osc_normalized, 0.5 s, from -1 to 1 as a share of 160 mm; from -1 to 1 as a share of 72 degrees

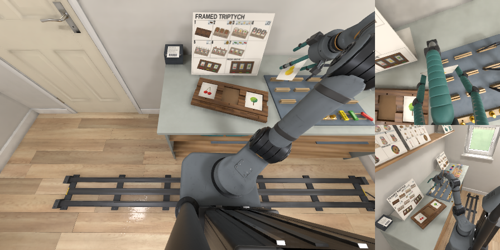R 610 -359 142, 60 -1 -80, 36 -89 28, 105. Base. Camera 4 171 565, 47 1 -89, 3 -100 0

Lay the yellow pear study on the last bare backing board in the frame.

[-0.226, 0.689, -0.065, 0.012, 0.204, -0.074, -0.59, 0.000, 0.000, 0.000]
